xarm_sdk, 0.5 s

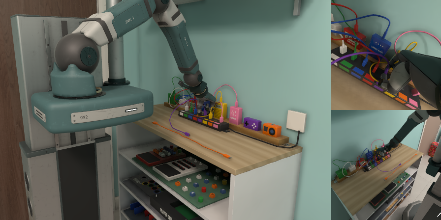R -100 636 38, -23 8 -97, 8 100 6, 4, tips 19 33 107, 18 59 108, 7 45 62. Base. Camera 816 -267 376, -78 58 -24, 59 81 1
arm.set_servo_cartesian([-100.2, 636.4, 38.4, 176.5, -13.7, 176.3])
arm.set_gripper_position(38)
arm.move_thumb(18.7, 32.6, 106.8)
arm.move_index(18.1, 59.0, 108.4)
arm.move_middle(6.6, 44.9, 62.3)
base.move(0.0, 0.0, 0.0)

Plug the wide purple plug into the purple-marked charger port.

arm.set_servo_cartesian([-94.6, 636.2, 36.3, 177.2, -13.6, 175.6])
arm.set_gripper_position(0)
arm.move_thumb(18.5, 45.3, 100.6)
arm.move_index(20.4, 47.5, 102.1)
arm.move_middle(6.6, 44.9, 62.2)
